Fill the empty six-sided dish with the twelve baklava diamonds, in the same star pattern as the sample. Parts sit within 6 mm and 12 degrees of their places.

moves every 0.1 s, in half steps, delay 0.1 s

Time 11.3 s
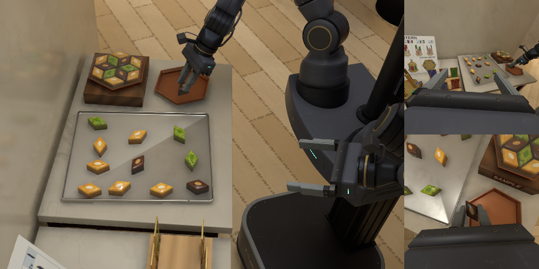C547 R500759541459589480457500590027e560650592 L559701418410529532533498594110e648628441

R516504591500510500500
R513506575500508500500
R508508553
R506508532502504500500
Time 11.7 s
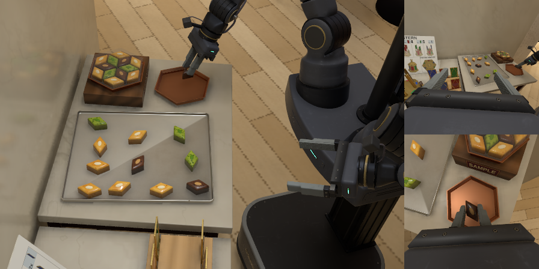C547 R503760560458589483463500593027e570647597 L559701418410529532533498594110e648628441

R503506514
hold
hold
hold
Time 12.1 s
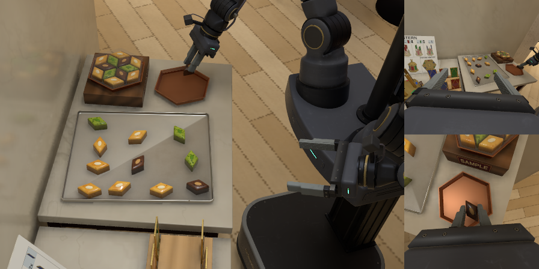C547 R503761564457589484464500593027e571648598 L559701418410529532533498595110e648628441

hold
hold
R500498498
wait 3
R504510498
R504520498
R504530498e476516502
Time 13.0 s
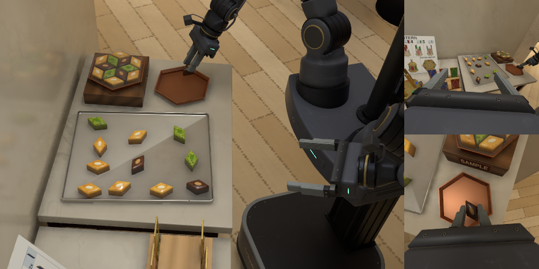C547 R503762564457589484464499593027e570648597 L559701418410529532533498595110e648628441

R502532498e475520508
R504528500e477520510
R502520500e483518511
R502514500e491514509
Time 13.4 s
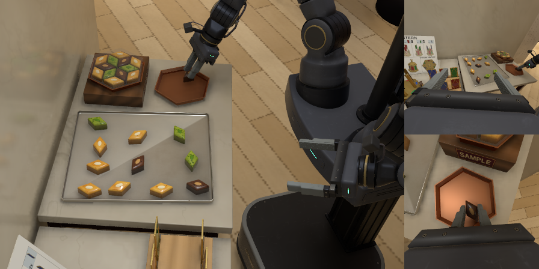C547 R504768564457589484464500593027e565651598 L559701418410529532533498595110e648628441

R500508500498500500513e496510506
Re500504504
R502498500
hold
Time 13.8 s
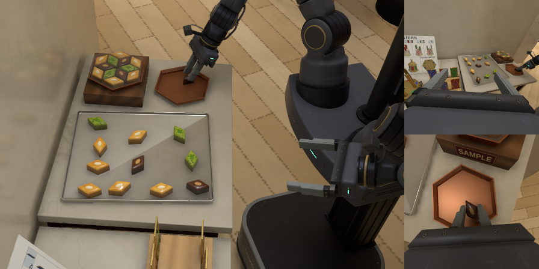C547 R503770564457589483464501593027e564653600 L559701418410529532533498595110e648628441

hold
hold
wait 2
R502482500
R502464496502500500504
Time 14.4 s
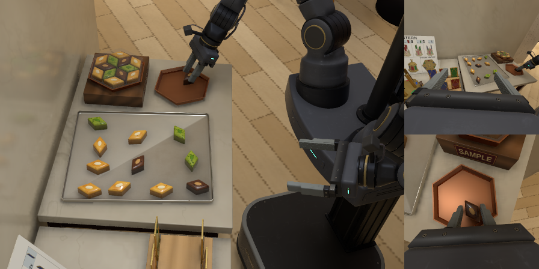C547 R504770564458589483464501593040e564654600 L559701418410529532533498595110e648628441

R502446472
R506446442
R508460414
R509478396
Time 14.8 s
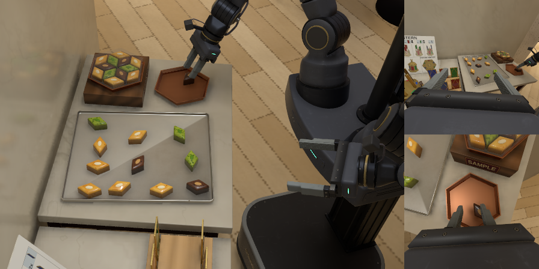C547 R504760556457589484464500593043e568646593 L559701418410529532533498595110e648628441

R508490388
R508498388498498500500
R510500388
R510498388
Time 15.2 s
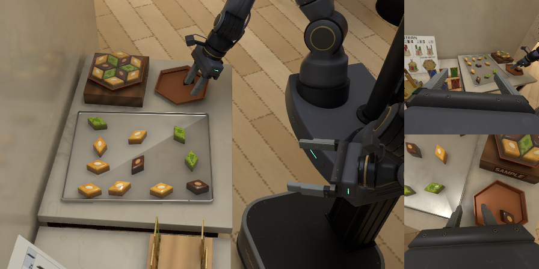C547 R505759533458589483464500593044e560646586 L559701418410529532533498595110e648628441

R509498390
R510498386
R510498386500498500500e434534439
R509498390e442534434
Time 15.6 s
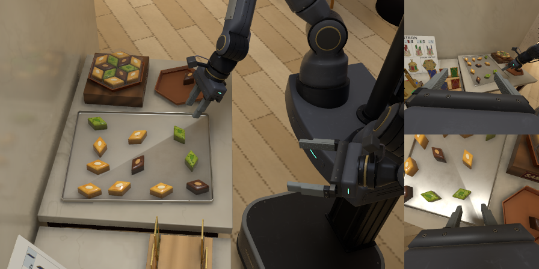C547 R507759509458589483464500593044e546652576 L559701418410529532533498595110e648628441

R509500390e447534424
R509498390e458530415
R509498392e464530415
R510498388
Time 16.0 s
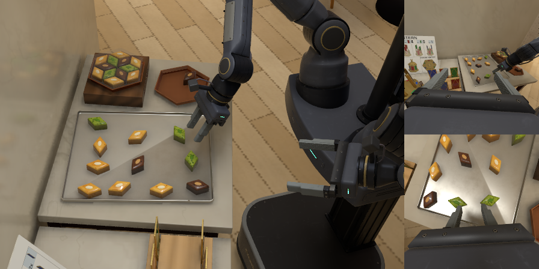C547 R508758486458589483463500593044e535659561 L559701418410529532533498595110e648628441

R509500390500498500500
R509500392
R508504408
R505506426
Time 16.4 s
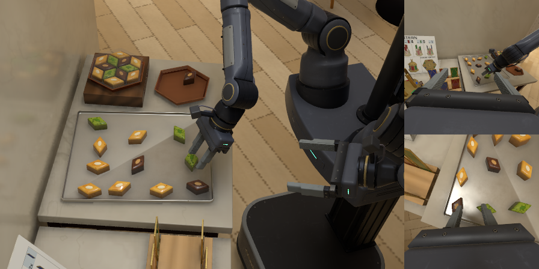C547 R510759463458589483462500593044e530665542 L559701418410529532532498595110e648628441

R504510448
R504512468
R503508488
hold
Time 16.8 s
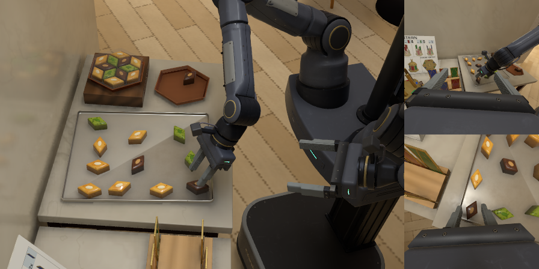C547 R511761453458589483462500593044e529669531 L559701418410529532533498595110e648628441

hold
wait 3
R502498504
hold
hold
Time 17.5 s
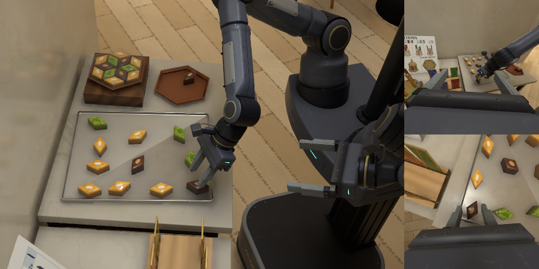C547 R511761453458589483462500593044e529670531 L559701418410529532533498595110e648628441

hold
R502514500
R502528500500500500497
R502536502e489526491
R500534502
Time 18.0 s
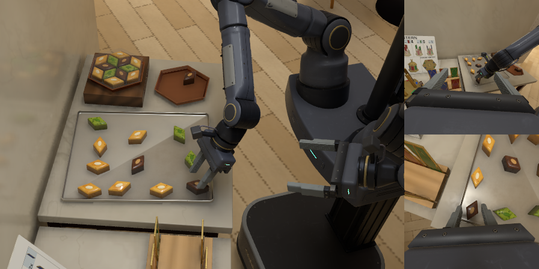C547 R511764453458589483462500593044e528671530 L559701418410529532533498595110e648628441

R500528502
R502516502
R502506502500500502497
hold
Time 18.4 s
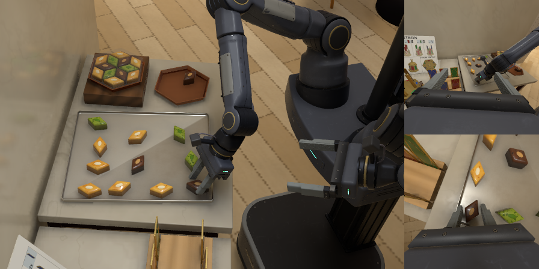C547 R511770453458589483462500593041e527675528 L559701418410529532533498595110e648628441

R502498500500500500497
R502498502
R500498502498500500497
R500498502
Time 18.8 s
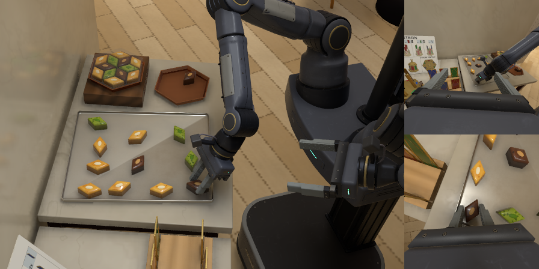C547 R511771453458589483462500593035e527675528 L559701418410529532533498595110e648628441

R502498502500500500497
hold
hold
hold
